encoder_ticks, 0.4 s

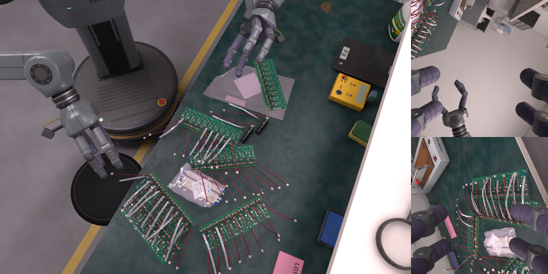R joints 100 48 -93 121 55 -67 -112, 719 -40 216, 72 20 -67, -65 -15 -74, 70, tips 22 -45 176, 22 45 176, -22 45 176, -22 -44 176. L joints 65 119 -83 125 24 37 -94, 570 390 276, 76 -65 -3, 30 31 90, 90, tips 22 55 176, 22 -55 176, -22 -54 176, -22 55 176. Torso joints 438. Camera 1043 115 1006, -36 13 -92, 32 95 1
3186,2590,988,3421,2673,1289,776,70,22,-45,176,22,45,176,-22,45,176,-22,-44,176,2791,3398,1107,3476,2326,2467,982,90,22,55,176,22,-55,176,-22,-54,176,-22,55,176,438

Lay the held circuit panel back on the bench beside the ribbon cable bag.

done
